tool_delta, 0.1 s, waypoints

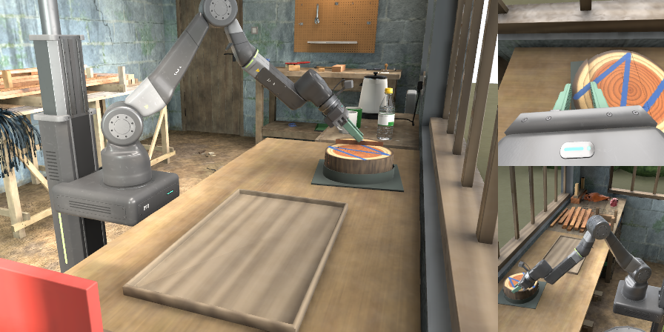R 347 302 1302, 68 71 -17, -25 0 -97, 36. Base. Camera 402, 0 29 96, 100 0 0

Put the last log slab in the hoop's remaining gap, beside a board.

R497500504500500500464 B500500500
